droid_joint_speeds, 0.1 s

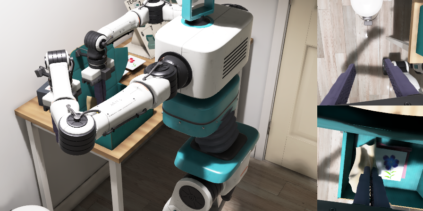R joints 87 -5 -92 81 -92 88 -94, 397 103 131, 0 -1 -100, -1 -100 1, 3. L joints 87 86 -79 129 -85 97 -131, 321 362 198, 0 1 -100, 11 -99 -1, 64. Torso joints 373. Base. Camera -549 1179 1106, 45 -69 -57, -84 -54 0

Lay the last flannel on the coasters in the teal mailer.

[-0.07, 0.15, -0.07, 0.16, -0.07, -0.07, 0.01, 0.99, 0.00, 0.00, 0.00, 0.00, 0.00, 0.00, 0.00, 0.50, 0.000, 0.000, 0.000, 0.00]
